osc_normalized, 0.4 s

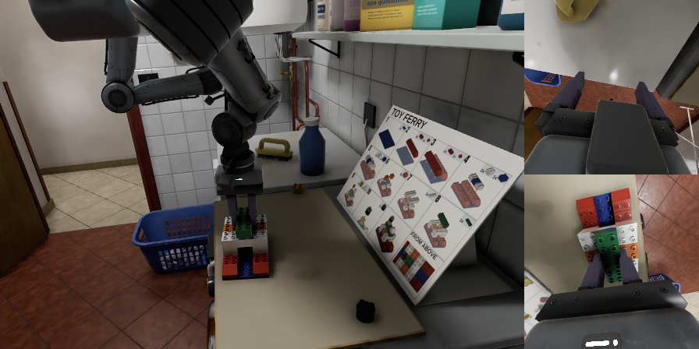R 248 -251 96, 0 0 -100, -99 16 0, 30. L 294 260 137, 0 0 -100, 0 -100 0, 94. Base. Camera 205 -878 474, 13 91 -40, 98 -17 -7

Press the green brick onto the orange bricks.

[0.000, 0.000, -0.075, 0.000, 0.000, 0.000, 1.00, 0.000, 0.000, 0.000, 0.000, 0.000, 0.000, -1.00, 0.000, 0.000, 0.000]
